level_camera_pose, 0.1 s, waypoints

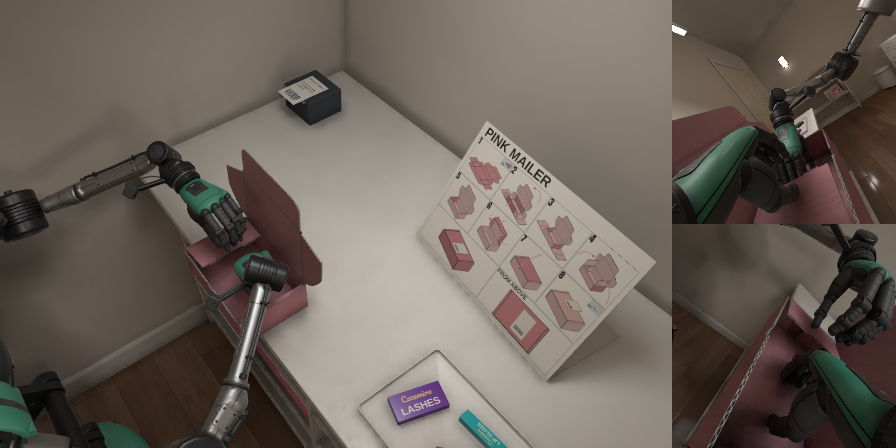R -188 1003 702, 9 99 7, -52 -1 85, 53, tips 14 13 124, 20 82 125, 4 79 125, -13 80 122, -27 82 110. L -250 909 763, 40 81 -43, -56 59 58, 36, tips 15 -21 124, 21 -72 125, 4 -72 125, -12 -73 122, -28 -76 109. Base. Camera 1820, -2 75 66, 100 2 0
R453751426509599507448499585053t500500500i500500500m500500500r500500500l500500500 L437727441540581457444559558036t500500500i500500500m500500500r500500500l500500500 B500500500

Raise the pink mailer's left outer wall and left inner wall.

R454755425509599506448500585037t501507500i501495500 L435725443539581457444558559036t500501500
